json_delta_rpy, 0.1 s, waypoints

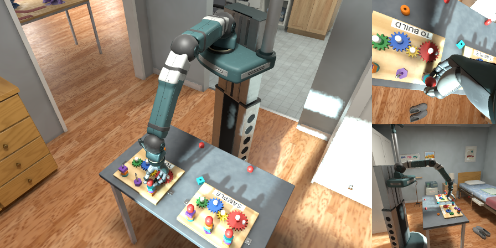R 612 233 100, 59 -10 -80, -79 13 -60, 29, tips 15 23 124, 22 69 125, 4 65 125. Base. Camera 852 863 1020, -42 -61 -67, -82 57 -2

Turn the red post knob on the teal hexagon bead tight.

{"arm": {"position": {"x": 1.7, "y": 1.2, "z": -0.1}, "rotation": {"roll": 0.0, "pitch": 0.0, "yaw": -26.6}, "grip": 0.13, "thumb": {"thumb_x": 0.0, "thumb_y": 8.1, "thumb_z": -1.5}, "index": {"index_x": -0.6, "index_y": -5.1, "index_z": -1.0}, "middle": {"middle_x": 0.0, "middle_y": -0.7, "middle_z": -1.0}}, "base": {"forward": 0.1, "left": 0.0, "turn_left": 0.0}}
